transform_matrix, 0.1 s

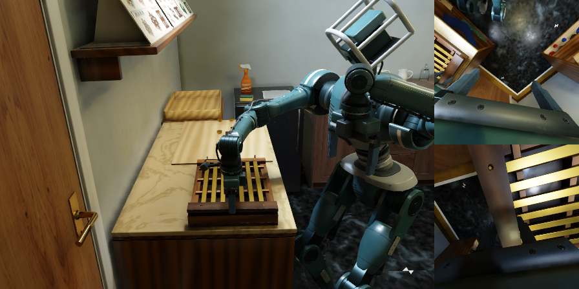R 587 -16 69, 0 0 -100, -50 -87 0, 43. L 411 281 300, -1 0 -100, 0 100 0, 110. Base. Camera 1077 848 708, -42 -82 -39, -88 48 -4
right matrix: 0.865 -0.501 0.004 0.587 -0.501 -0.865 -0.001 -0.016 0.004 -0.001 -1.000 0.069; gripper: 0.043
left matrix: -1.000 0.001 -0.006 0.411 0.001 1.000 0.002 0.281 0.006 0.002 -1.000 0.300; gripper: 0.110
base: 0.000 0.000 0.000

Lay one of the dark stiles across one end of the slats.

right matrix: 0.865 -0.501 0.004 0.587 -0.501 -0.865 -0.001 -0.015 0.004 -0.002 -1.000 0.060; gripper: 0.033
left matrix: -1.000 0.001 -0.005 0.410 0.001 1.000 0.002 0.281 0.005 0.002 -1.000 0.300
